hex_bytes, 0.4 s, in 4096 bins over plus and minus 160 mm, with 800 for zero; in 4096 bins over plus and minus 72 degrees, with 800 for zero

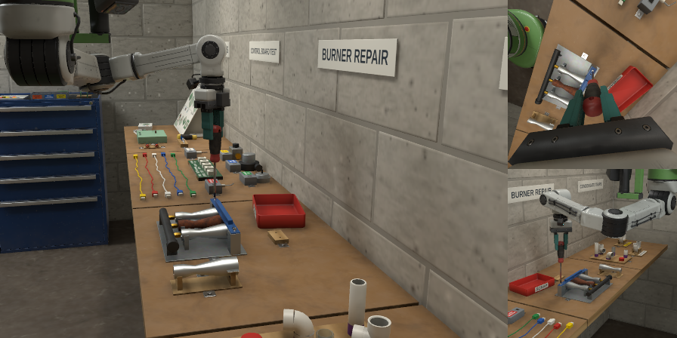R -109 237 1384, 0 100 -1, 57 0 82, 31. Base. Camera 481, 0 23 97, 100 -1 0

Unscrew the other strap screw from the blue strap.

8098198008027FFDB3FF6800800800
